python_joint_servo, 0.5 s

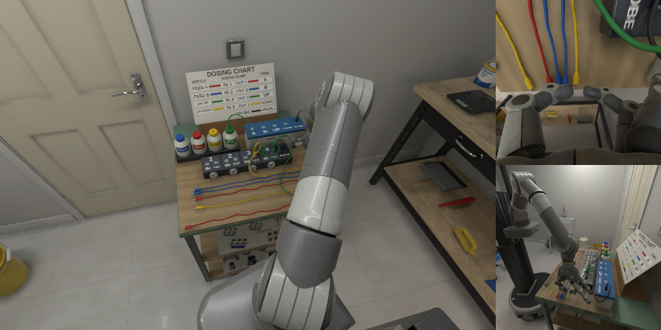R joints 48 58 8 80 -35 45 -19, 519 -480 819, -3 -16 -99, 94 -33 2, 15, tips 0 -20 157, 30 124 157, 0 18 160, -30 124 157. Torso joints 800. Base. Head -28 50. Camera 8 121 1665, 57 -30 -77, -46 -89 0
arm.servo_j([0.842, 1.014, 0.140, 1.403, -0.617, 0.792, -0.329])
arm.gripper.move(0.015)
arm.move_thumb(0.000, -0.020, 0.157)
arm.move_index(0.030, 0.124, 0.157)
arm.move_middle(0.000, 0.018, 0.160)
arm.move_ring(-0.030, 0.124, 0.157)
torso.move(0.800)
base.move(0.000, 0.000, 0.000)
head.move(-0.480, 0.878)

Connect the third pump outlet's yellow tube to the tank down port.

arm.servo_j([0.812, 1.072, 0.123, 1.391, -0.615, 0.763, -0.291])
arm.move_middle(0.000, 0.019, 0.160)
